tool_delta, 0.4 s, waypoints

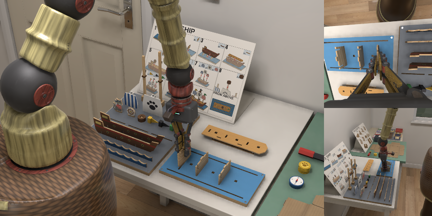R 53 1159 1340, 5 99 -16, -86 12 49, 3. Base. Camera 1207, -1 59 81, 100 2 0

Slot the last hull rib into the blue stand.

R498502506500500500497 B500500500
